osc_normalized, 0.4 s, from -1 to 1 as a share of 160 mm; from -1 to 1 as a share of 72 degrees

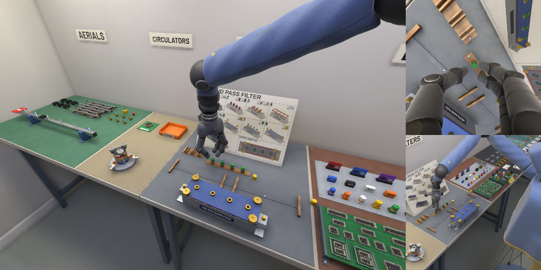R 717 183 72, 6 -5 -100, 71 -70 8, 18, tips 0 -21 177, 15 20 179, -15 20 178. Camera 141 27 577, 78 27 -57, 32 -95 0

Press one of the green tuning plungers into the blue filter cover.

[-0.004, 0.001, -0.005, -0.001, 0.004, -0.001, 0.76, 0.000, 0.000, 0.000, 0.000, 0.000, 0.000, 0.000, 0.000, 0.000]
